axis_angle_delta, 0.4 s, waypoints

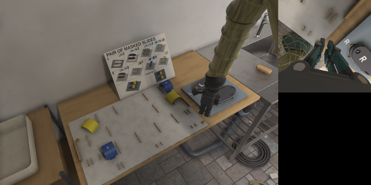R 374 -541 71, 0 1 -100, -20 -98 -1, 11. Base. Camera 392 133 853, 33 -62 -71, -91 -41 -7

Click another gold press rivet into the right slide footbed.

position: 0.3 0.6 -0.1; rotation: -0.79 -0.55 -0.25 0.1; gripper: 2.8
base: 0.0 0.0 0.0
